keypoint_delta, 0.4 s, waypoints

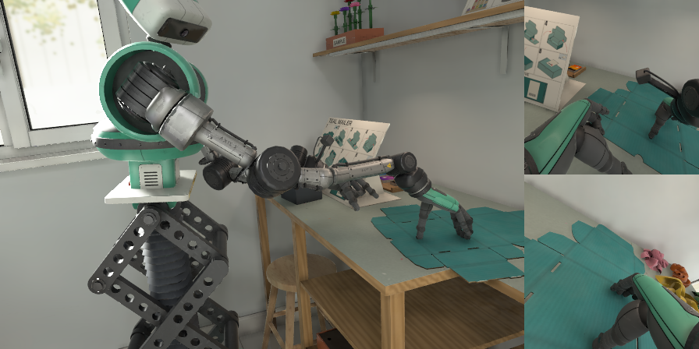R 418 406 910, 2 100 4, 100 -1 -7, 87, tips 15 -4 125, 21 98 127, 3 98 124, -12 101 122, -27 97 106. L 254 331 994, 54 71 -46, -65 0 -76, 72, tips 15 12 123, 15 -106 124, 6 -44 75, -10 -40 66, -21 -39 60. Base. Camera 422, -2 23 97, 100 9 0

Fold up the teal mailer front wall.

R470506488489498482497502519t501500500i500502500m501501501r500500500l499503499 L502501500502499503496499496t500500500i500500500m500500501r500500500l500500500 B500500500
